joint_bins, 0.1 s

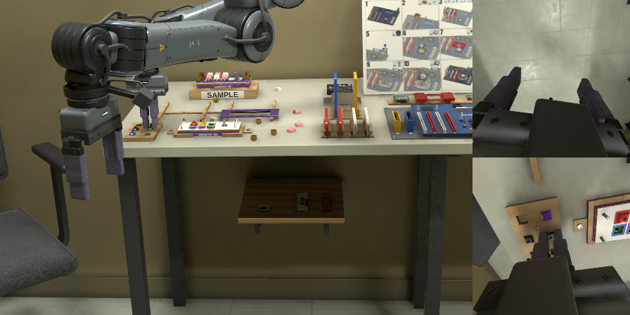R joints 9 -9 -26 66 20 -78 81, 432 -37 31, 0 0 -100, -96 -28 0, 12. L joints -1 2 70 101 5 -103 -75, 166 627 169, 0 0 -100, 0 -100 0, 94. Torso joints 584. Base. Camera -470 1595 616, 36 -87 -35, -93 -37 -5

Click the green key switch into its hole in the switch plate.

128 128 128 128 128 128 128 32 128 128 128 128 128 128 128 255 128 128 128 128
